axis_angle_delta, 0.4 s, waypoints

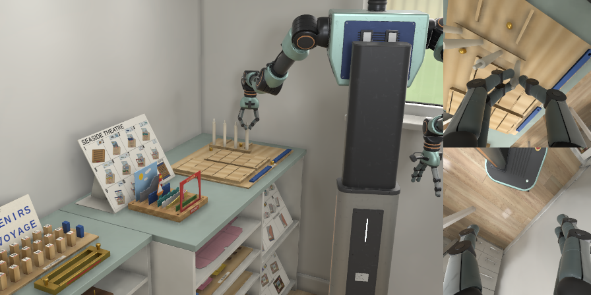R 95 -254 70, 0 0 -100, 94 34 0, 126, tips 0 -75 146, 12 74 147, -12 74 147. L 564 472 142, 0 5 -100, 8 -100 -5, 4, tips 0 11 145, 12 -12 146, -12 -9 146. Base. Camera -1930 305 882, 94 11 -32, 12 -99 0

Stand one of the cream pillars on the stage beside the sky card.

right position: -0.1 0.0 0.0; rotation: 0.20 -0.21 0.96 0.2; thumb: 0.0 0.0 0.0; index: 0.0 0.0 0.0; middle: 0.0 0.0 0.0
left position: -0.5 1.1 3.4; rotation: 0.05 0.05 -1.00 0.5; gripper: 0.0; thumb: 0.0 -0.7 -0.2; index: 0.0 0.6 -0.3; middle: 0.0 0.4 -0.2
base: 0.0 0.0 -0.1
